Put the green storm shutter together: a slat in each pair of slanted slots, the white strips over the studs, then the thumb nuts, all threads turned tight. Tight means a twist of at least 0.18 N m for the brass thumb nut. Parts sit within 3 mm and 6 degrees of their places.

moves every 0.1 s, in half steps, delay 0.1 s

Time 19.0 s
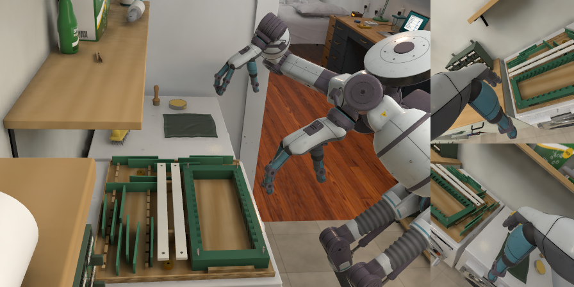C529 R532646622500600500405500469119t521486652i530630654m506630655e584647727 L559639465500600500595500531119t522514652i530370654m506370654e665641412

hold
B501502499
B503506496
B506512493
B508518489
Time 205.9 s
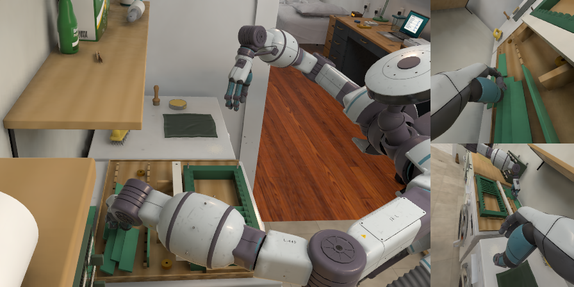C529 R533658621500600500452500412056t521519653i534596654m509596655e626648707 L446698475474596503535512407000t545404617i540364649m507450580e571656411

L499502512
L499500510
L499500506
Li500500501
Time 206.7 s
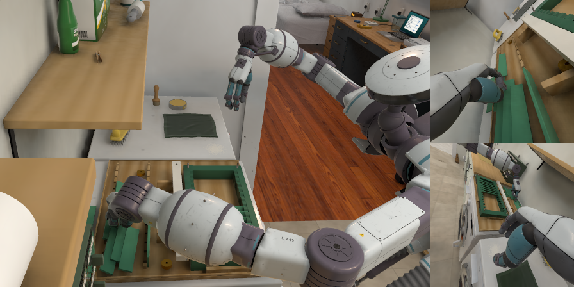C529 R533658621500600500452500412056t521519653i534596654m509596655e626648707 L446698478474596503535512407000t545404617i540364650m507450580e571656412

L504480500
L508478519i500500499e498478500
L513484544i500501500e496482503
L514492564e493490509
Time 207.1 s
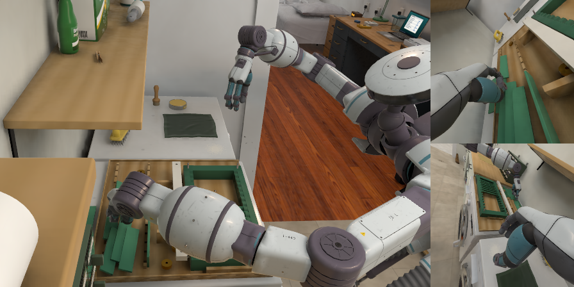C529 R533658621500600500452500412056t521519653i534596654m509596655e626648707 L447695479474596503535512407000t545404617i540363649m507450580e571654412

L515502574
L515504576
L516506568
L510512548500500500500
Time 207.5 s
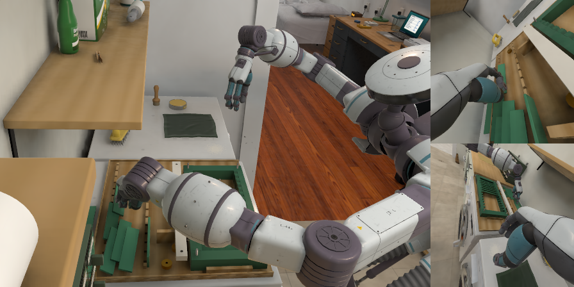C529 R533658621500600500452500412056t521519653i534596654m509596655e626648707 L450694494474597502535512407000t545404617i540364649m507450580e569652415

L507520527e493502507
L503528512e500508502
L500528502e500510500
L500518498
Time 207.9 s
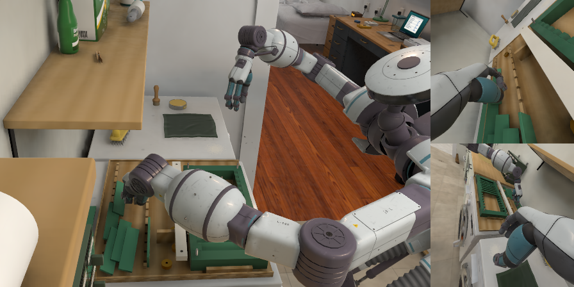C529 R533658621500600500452500412056t521519653i534596654m509596655e626648707 L452698502474597502535511407000t545404617i540364649m507450580e568653416

hold
L500498500
hold
hold
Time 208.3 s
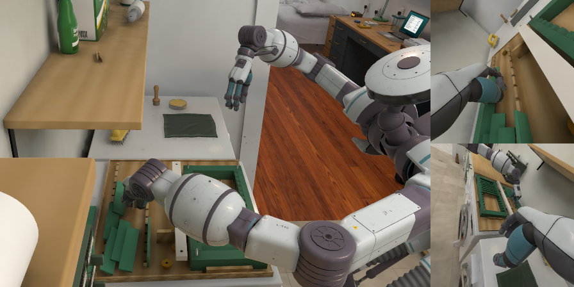C529 R533658621500600500452500412056t521519653i534596654m509596655e626648707 L452701502474597502535512407000t545404617i540364649m507450580e568654416

hold
L498500500
L494500499
L490500499
L488500499
L488500499
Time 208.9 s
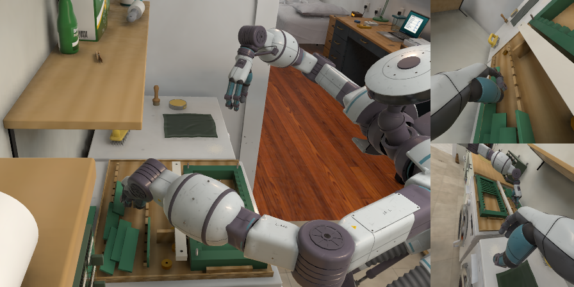C529 R533658621500600500452500412056t521519653i534596654m509596655e626648707 L451701501474597502535512407000t545404617i540364649m507450580e567655417

L490500499
L490500499
L490500501
L492502501
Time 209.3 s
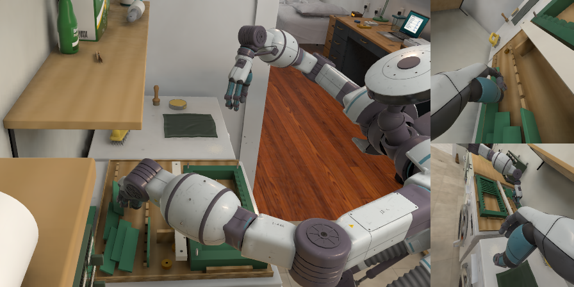C529 R533658621500600500452500412056t521519653i534596654m509596655e626648707 L448701501474597502535512407000t545404617i540364649m507450580e566655419

hold
L498500498
Li499500500
hold
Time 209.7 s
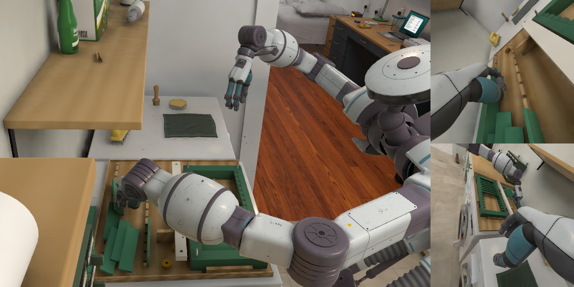C529 R533658621500600500452500412056t521519653i534596654m509596655e626648707 L447701501474597502535512407000t545404617i541364649m507450580e565655420

hold
hold
hold
hold
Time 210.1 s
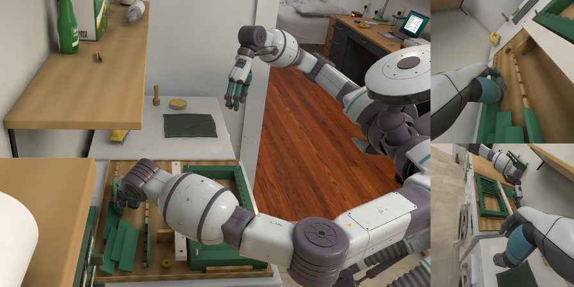C529 R533658621500600500452500412056t521519653i534596654m509596655e626648707 L447701501474597502535512407000t545404617i540364649m507450580e565655420

hold
L508498501
L514494502
L510478497
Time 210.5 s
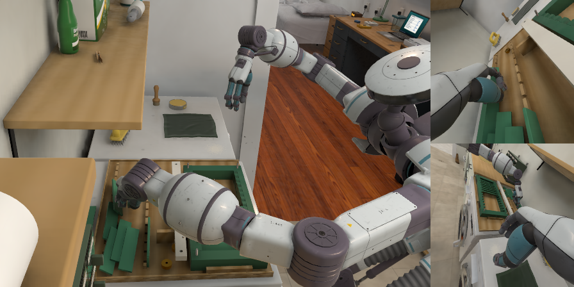C529 R533658621500600500452500412056t521519653i534596654m509596655e626648707 L448701501474597502535512407000t545404617i540364649m507450580e566655419

L507464495
L503456488e505476493
L501460478e509476489
L498476451e512490483
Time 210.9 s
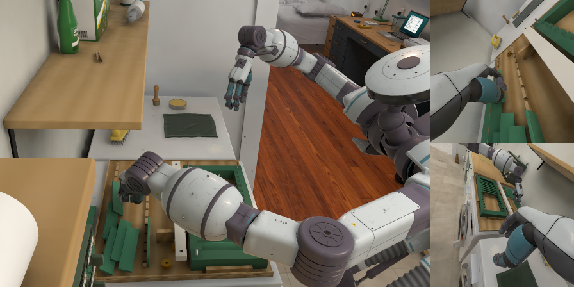C529 R533658621500600500452500412056t521519653i534596654m509596655e626648707 L450694500474596502535512407000t545404617i540364649m507450580e567652417

L495492429e519504476
L492502416e517508476
L494502421e517506478
L495508439
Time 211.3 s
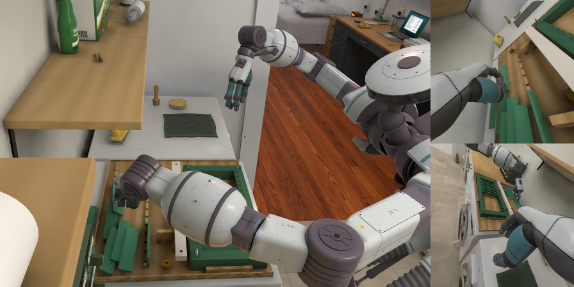C529 R533658621500600500452500412056t521519653i534596654m509596655e626648707 L449691486474596502535512407000t545404617i540364649m507450580e570651413

L496512463
L498510484
hold
L500500500
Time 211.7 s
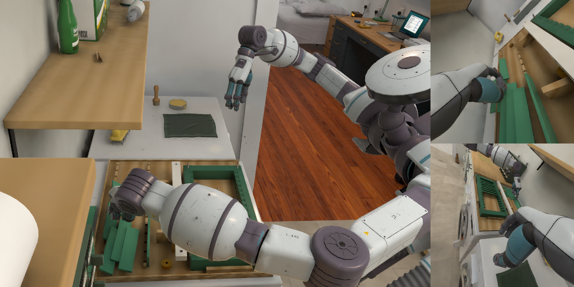C529 R533658621500600500452500412056t521519653i534596654m509596655e626648707 L448693477474596503535512407000t545404617i540364649m507450580e572653410

hold
hold
L500502500
L500506500
L500510500
